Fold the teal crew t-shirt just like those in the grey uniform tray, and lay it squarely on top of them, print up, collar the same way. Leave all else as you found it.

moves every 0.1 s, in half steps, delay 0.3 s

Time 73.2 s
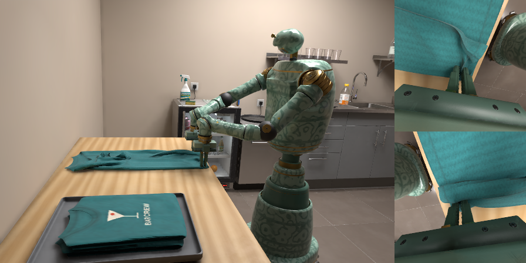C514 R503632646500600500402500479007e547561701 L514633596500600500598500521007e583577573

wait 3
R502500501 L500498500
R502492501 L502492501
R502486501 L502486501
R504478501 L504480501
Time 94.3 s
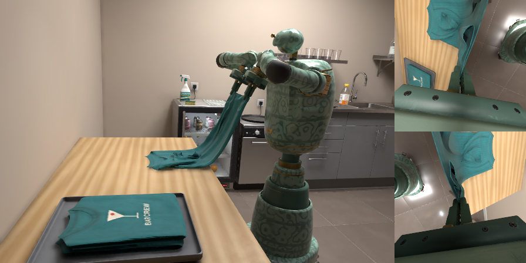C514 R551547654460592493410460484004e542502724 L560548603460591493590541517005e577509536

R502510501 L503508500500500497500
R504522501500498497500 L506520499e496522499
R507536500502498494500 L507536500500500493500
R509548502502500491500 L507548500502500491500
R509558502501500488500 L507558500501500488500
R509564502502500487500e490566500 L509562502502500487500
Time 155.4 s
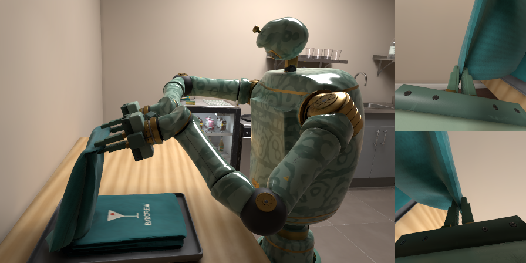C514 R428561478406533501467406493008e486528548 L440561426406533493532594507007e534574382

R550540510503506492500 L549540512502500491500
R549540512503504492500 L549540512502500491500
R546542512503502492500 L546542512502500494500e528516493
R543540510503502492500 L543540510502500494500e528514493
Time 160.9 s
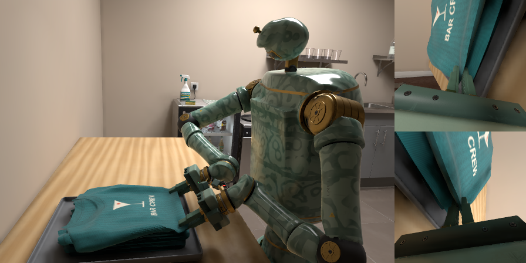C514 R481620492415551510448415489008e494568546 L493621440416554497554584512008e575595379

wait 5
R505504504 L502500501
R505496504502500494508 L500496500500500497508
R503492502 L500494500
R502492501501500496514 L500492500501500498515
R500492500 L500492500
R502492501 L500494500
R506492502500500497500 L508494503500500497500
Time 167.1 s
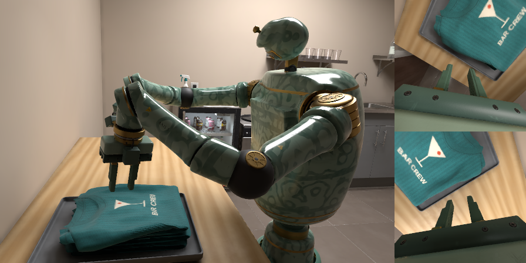C514 R439582500487598486402489515031e489544564 L456582415485598511586507551035e525554380

R486530489483534502500 L484534505516468505500
R484532491483534502505 L484534505515466506503
R483532490483532502500 L482534504515466506500
R483532490483532502503 L482534504518466506503
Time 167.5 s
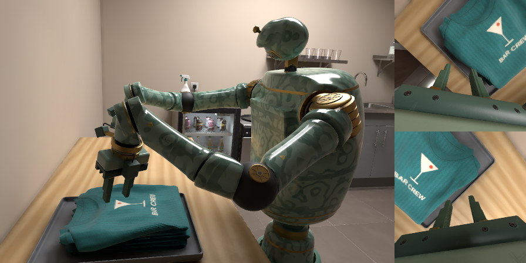C514 R436588497482596478408492539037e490549566 L452589416478596518571503571042e528560380

R484534488483532502500 L482534504518468506500
R484532488483532502503 L482534504518468506504
R484530491483532502500 L484532505515468506500
R484530491483534502503 L484532505515466506503
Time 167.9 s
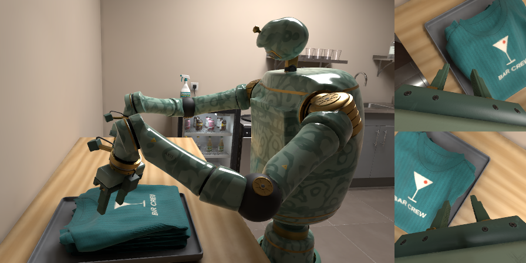C514 R432595495475592472420497561045e492555566 L448596417469592523551496586048e530566380

R484530491483534502500 L485530504516466505500
R486528492483532502503 L484528501518466506503
R486524492483532502500 L484526501518468506500e516532512
R486522495483532502503 L486524502515468506503
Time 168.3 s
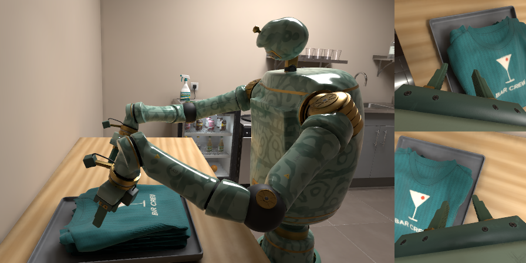C514 R428602493466588468437504578051e493560566 L444603418460588525530487595055e533572382

R486522495483532502500 L488524503516466505500
R488518496483532502503 L489520502518466506504
R491516496483534502500 L490516500518466506500
R492512497485532504500 L493512500514470505500
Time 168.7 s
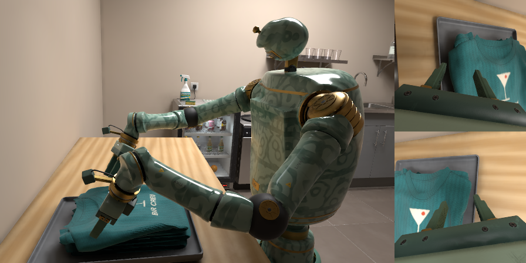C514 R425608491458584466457514589057e495565565 L441609418451583525507476597061e536578384

R497506498490520503500 L496506499509482504500
L497500500503492502500
hold
hold
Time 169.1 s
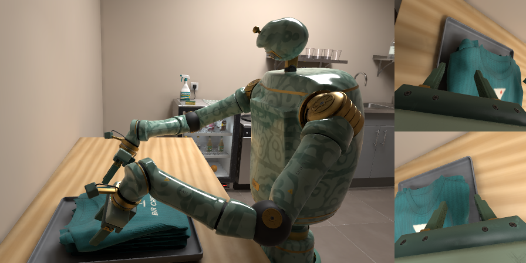C514 R423611490449580468479525595060e497570564 L439613418442579522486464592065e539583386

R498508499501500498500 L499510502504502501500
R497516498501500498503 L497522500510502503500
R495526496498500499500 L494532501513500502500
R494530498496500499500 L492532501513500502500
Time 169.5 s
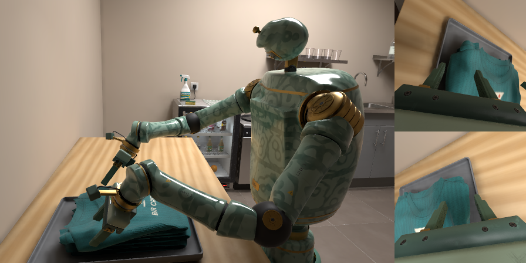C514 R423611490447579468482526595060e498570564 L438613418441578521482463591065e539583387

R494528498496500499500 L492530504513500502500
R495522496496500499500 L495524504510500503500
R500514497 L498514503506500502500
R501506498500500500493 L500506503502500501495
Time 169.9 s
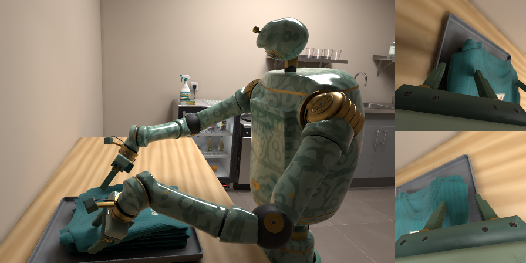C514 R421616489448579468482527595063e498572562 L437619419440575527484455588065e541585388

R502498497 L501498506496500499500
R502496494504500501489 L500494507491500498493
R502496491 L500492507488500499500
R500496493504500501493 L500492507487500498492
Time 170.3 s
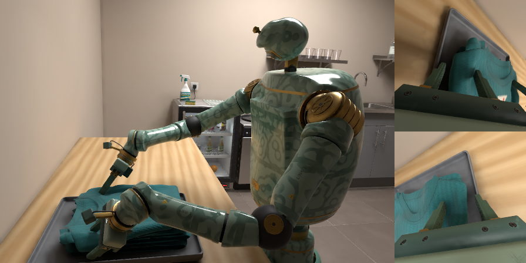C514 R421620489448579466482529594061e499573561 L436623419439573531484450585060e541587389

R502496494504500501500 L500492507485500496500
R502496494506500502494 L500494507485500496494
R503496492506500502500 L500494507487500498500
R502496494504500501494 L498494506487500498492
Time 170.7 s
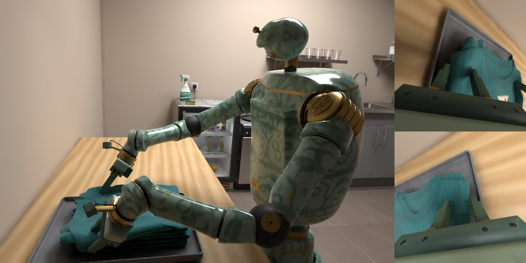C514 R421619487448579468482527595044e498573559 L436621421440575526484457589045e540586390

R502498494 L500494507487500498500
R500498493500500500493 L501496506488498499494
R502498491 L500496507
R503498492500500500494 L498496506498500499494
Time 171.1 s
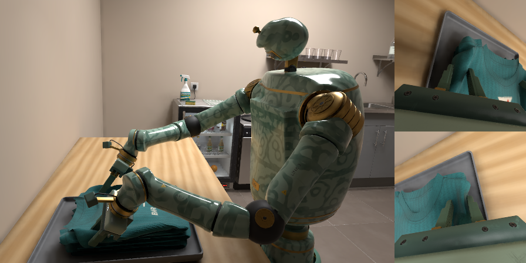C514 R421618486447580471482523596032e497573557 L436620422441579518483466593031e537585392

R503498492 L500496507
R502498494500500500494 L500498507500500500494
R500498493 L498498509
R500498493500500500493 L500498507500500500493
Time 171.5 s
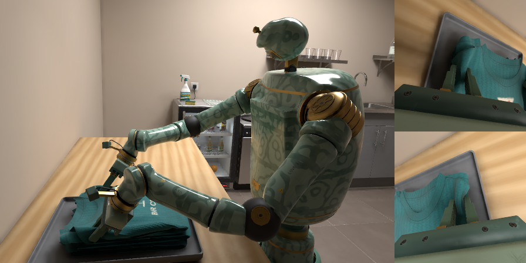C514 R422618485447580471482523596020e497573556 L435620423442580514482471594020e536585393

R500498493500500500493 L500498507500500500493
R502500494502500501495 L499500504500500500495
L499500504500500500495
hold
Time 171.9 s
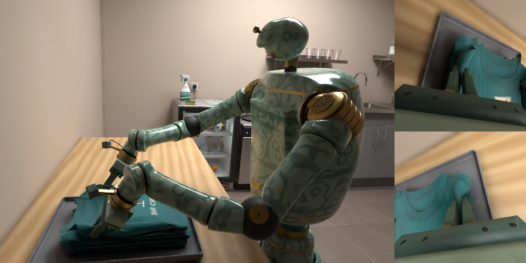C514 R422618483447580471482523596009e497572555 L435619425442580514482471594009e535584394

hold
hold
hold
hold
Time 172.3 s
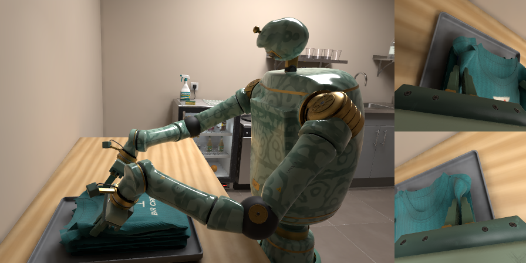C514 R422617483447580472482522596007e497573555 L435618426442580514482471594008e535584394

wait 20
R500500497485498496500 L500504500512500501500
R500500497472498494500 L500504500523500503500
R501500498466498492500 L498502499530500503500
R501498498468500493500 L500498500532500504500
R501498498468500493500 L502498501531500506500
R501498498466500495500 L502498501531500506500
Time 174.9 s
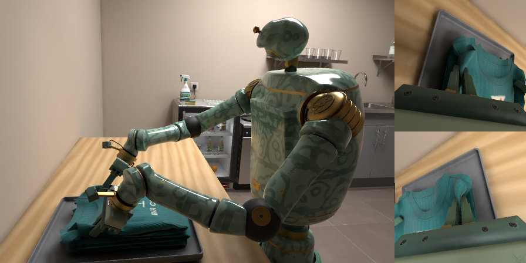C514 R422617482449577462482534592007e498573557 L435619426441577522483461591008e536585393

R500498500465500493500 L500498500531500506500
R500498500465500493500 L500498500531500506500
R500498500466500495500 L500498500531500506500
R501498498466500495500 L500498500530500507500
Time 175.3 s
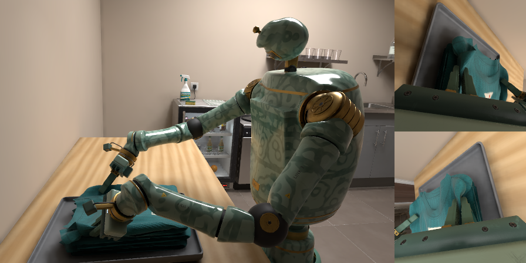C514 R422617482453569445484555582007e501576562 L435618426438569538484442580008e539587391

R501496498466500495500 L500498500530500507500
R502500501469500494507 L500498500528500506510
R500500503480500497500 L501498498518500503506
R499500504491500498505 L502500497
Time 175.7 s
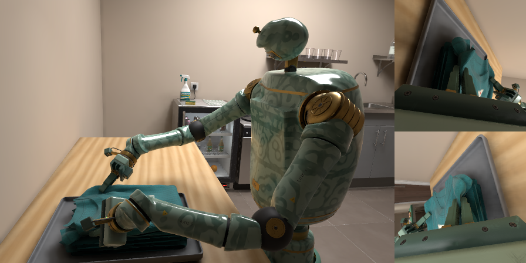C514 R422616482456556430487573567007e504579564 L435618426435557551487426566008e542589391

R500498507 L503500492
R500498510 L503498490500500500505
R498498516 L504498485
R497498520 L506498479
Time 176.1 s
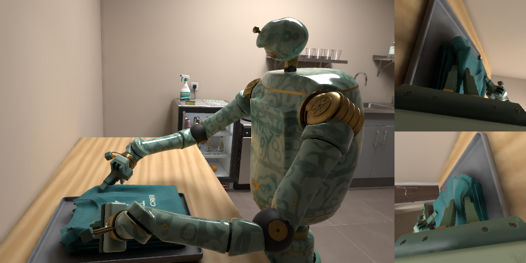C514 R422616483457548424489581557019e506582564 L435618425434550557489419558014e543590392

R497500528 L506498472
R496498532 L507498468
R493498535 L507498468
R492494534 L508496466
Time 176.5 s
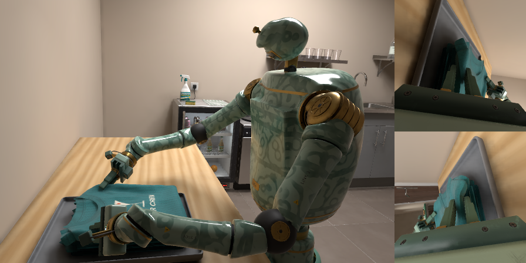C514 R421616486457548424489581557019e506582566 L436618422434550557489419558019e544590391

R494486531 L506486469
R497478523503500500506 L507478475498500499506
R506470512512496497500 L510470490490504493500
R515468504522492494508 L516466502481508486509
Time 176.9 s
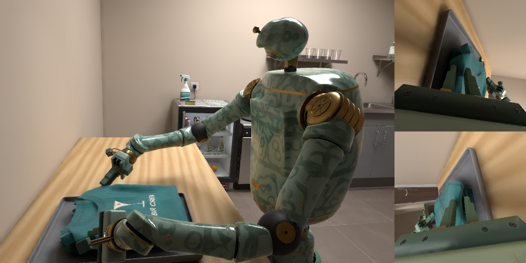C514 R420616493457548424489581557019e507581569 L437617415434550557489419558019e545589388

R520466500527492491500 L517462508476508482500
R520468500530492490507 L518466509476508482506
R519468502530492490500 L520468507476508482500
R520470500530490490506 L521470506476508482506
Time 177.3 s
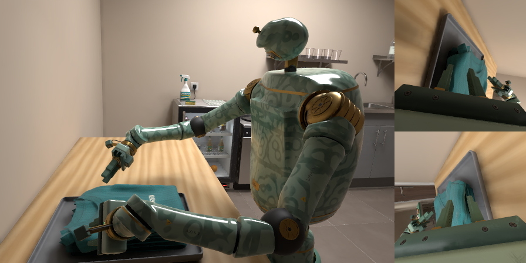C514 R421610495461557428489575565031e505577573 L439611413440559554486426565032e545585383

R522472501529490492500 L520470507476508482500
R522474501529490492507 L520472507476508482507
R519476502530492490500 L520474507476508482500
R520476500530492490506 L521476506474508481506
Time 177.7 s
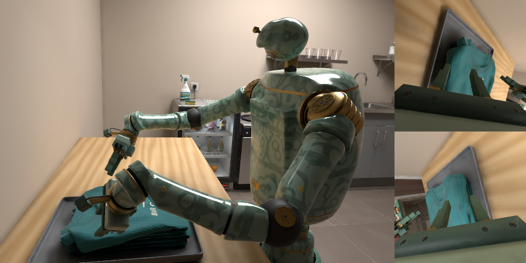C514 R425603496469574440489560579044e500568574 L443604414451574545481440578044e541578379

R522478501530490490500 L519478504474510481500
R520480503530490490506 L521478506476510482506
R520484503530490490500 L521482506476508482500
R520486503529492492507 L519486504476508482507
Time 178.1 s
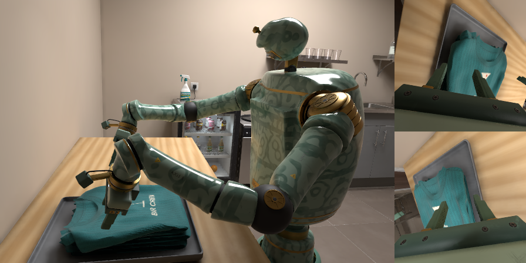C514 R429599496477587456487543590057e495559571 L447599415464587533479458588057e535570378

R520488503529492492500 L519488504476508482500
R518492503527492491500 L518490506478508483500
R512496501518494493500 L513494502486504489500
hold
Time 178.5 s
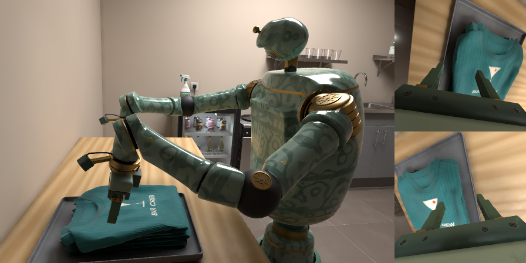C514 R433596497485595474484524596070e491552565 L451596416477596519480477595070e529563379

R502498501
hold
L499500502500500500495
L490508503502498507500
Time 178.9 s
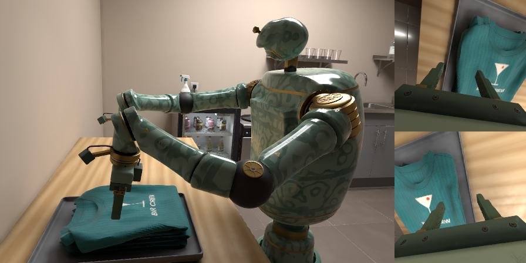C514 R435595497490598484481514597070e489549560 L453595417484598511481486597070e526559381

L482514504504496515494
L474524505506496519500
L468528506507496520495
L464534508507496520500
L462534507506496522494
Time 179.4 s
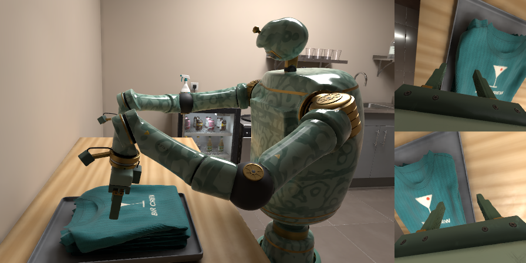C514 R435595497490598483481514597070e489548560 L451597417479597512481484597059e526561382

L461536508506496522500
L460534507507496520495
L462532507506496519500
L465530506504494521495
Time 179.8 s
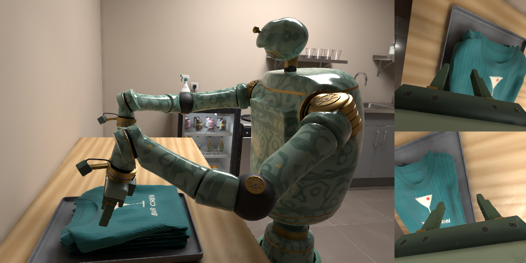C514 R435595497490598483481514597070e489548560 L443604419465593515481477595048e528567383

L471524505506494522500
L476522505507496520500
L482526504508498513500
L486534505508498506500
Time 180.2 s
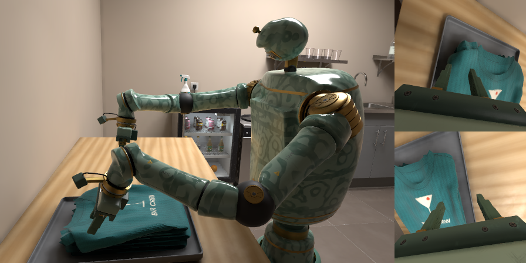C514 R435595497490598483481514597070e489548560 L435611420452586518482471594038e530573387

L490534503
L494526501503500502500
L497514500
L499508502500500500494
